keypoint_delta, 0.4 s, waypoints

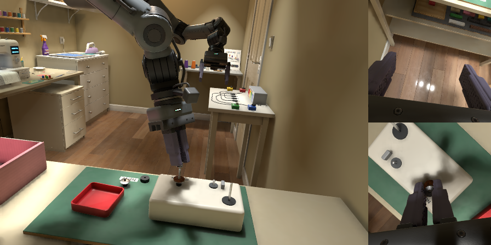R 9 258 497, 26 93 -25, -70 0 -72, 14. L 132 155 1009, -7 72 -69, -100 -3 7, 94. Base. Camera 1190, 2 33 94, 100 -7 0

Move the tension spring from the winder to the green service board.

R451512460488500485488500498 L500500500 B500500500
